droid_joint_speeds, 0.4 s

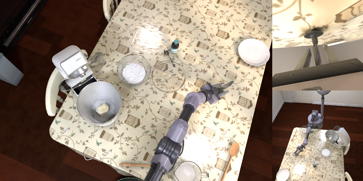R joints 8 87 27 -91 34 87, 856 -239 60, 70 -58 -41, 64 77 0, 45. Torso joints 42. Camera 206 36 1302, 33 14 -93, 39 -92 0

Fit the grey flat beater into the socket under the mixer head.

[0.00, 0.01, -0.01, 0.00, 0.00, 0.00, 0.96, 0.000]
